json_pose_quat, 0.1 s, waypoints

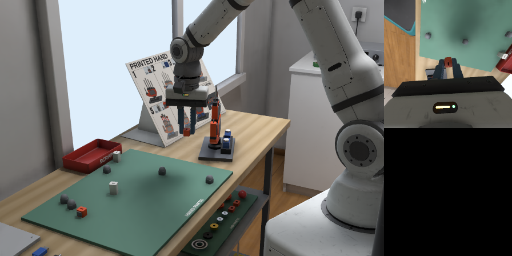R 560 71 141, 0 0 -100, 74 68 0, 20. Base. Camera -359 812 600, 72 -59 -36, -64 -77 0
{"arm": {"position": [0.560, 0.071, 0.141], "rotation": [0.003, -0.403, -0.915, -0.001], "gripper": 0.020}, "base": [0.000, 0.000, 0.000]}

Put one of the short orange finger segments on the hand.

{"arm": {"position": [0.588, -0.004, 0.211], "rotation": [0.001, -0.399, -0.917, 0.001], "gripper": 0.000}}
